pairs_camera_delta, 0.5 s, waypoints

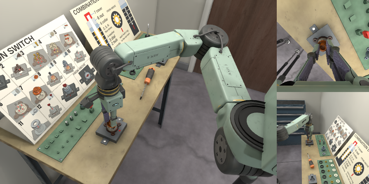R -93 95 706, -4 70 71, -50 -63 60, 17. Base. Camera 1457, 4 -71 -71

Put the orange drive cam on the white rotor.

position x=+0 y=+3 z=+4 rotation rx=-0.2 ry=+0.0 rz=-0.1 grip=-17 | base forward=+0 left=+0 turn_left=+0.0
